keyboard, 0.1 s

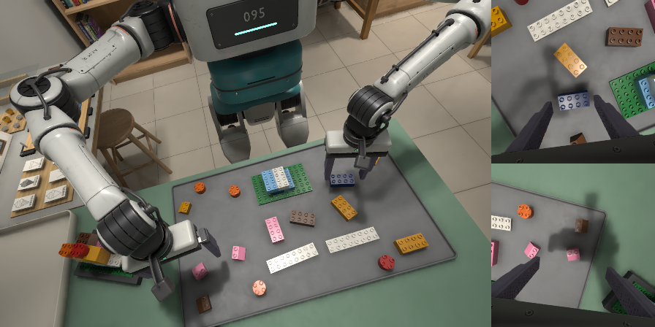R -221 589 115, -1 100 0, -94 0 -33, 128. L 175 639 339, 0 100 0, -100 0 6, 79. Base. Camera 1470, -13 84 52, 99 15 0

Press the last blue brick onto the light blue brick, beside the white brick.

L> f7
